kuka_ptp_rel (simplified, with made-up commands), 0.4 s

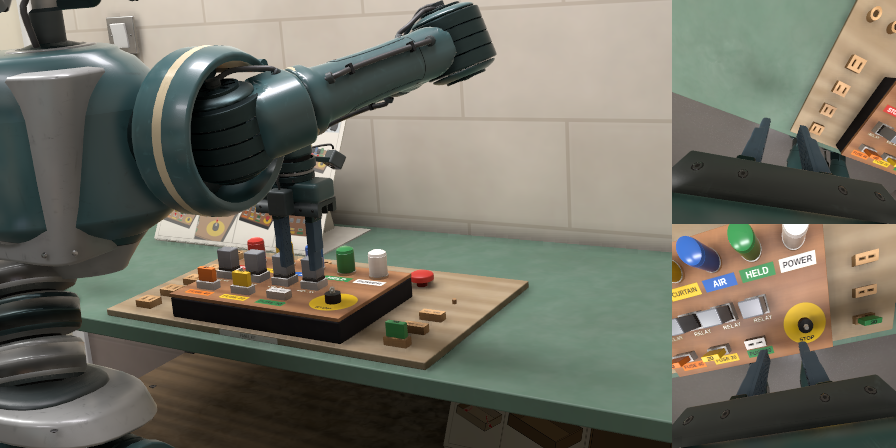R joints 103 28 -112 119 -87 70 -92, 358 -75 118, 0 1 -100, 0 -100 -1, 41. L joints 70 76 -67 116 87 -96 49, 384 351 163, 0 0 -100, 18 -98 0, 38. Torso joints 374. Base. Camera -731 -902 530, 79 55 -26, 55 -83 -9

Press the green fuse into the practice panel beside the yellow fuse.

R: PTP_REL {A1 -0.81, A2 16.21, A3 -5.47, A4 5.90, A5 -6.41, A6 -1.15, A7 -9.03}
